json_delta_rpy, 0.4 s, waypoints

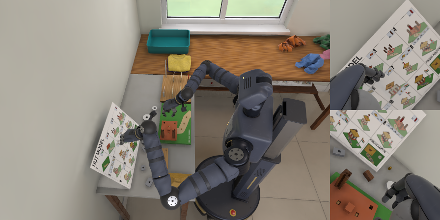R 492 -66 128, 3 0 -100, 96 28 3, 18, tips 15 24 124, 16 70 126, 6 44 73, -10 40 66, -21 39 59. L 574 242 242, 0 0 -100, -100 0 0, 96, tips 15 12 123, 21 -106 124, 4 -106 125, -13 -107 122, -28 -104 102. Base. Camera 201 717 1187, 24 -59 -77, -94 -33 -4

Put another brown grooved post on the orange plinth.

{"right": {"position": {"x": -12.8, "y": -150.9, "z": -0.3}, "rotation": {"roll": -0.2, "pitch": 0.7, "yaw": -0.5}, "thumb": {"thumb_x": 0.2, "thumb_y": 0.2, "thumb_z": 0.1}, "index": {"index_x": -0.1, "index_y": -0.3, "index_z": 0.0}, "middle": {"middle_x": 0.0, "middle_y": 0.1, "middle_z": 1.3}, "ring": {"ring_x": 0.0, "ring_y": 0.0, "ring_z": 0.1}, "little": {"little_x": 0.5, "little_y": -0.3, "little_z": -0.3}}, "left": {"position": {"x": -0.1, "y": 0.0, "z": 0.7}}}
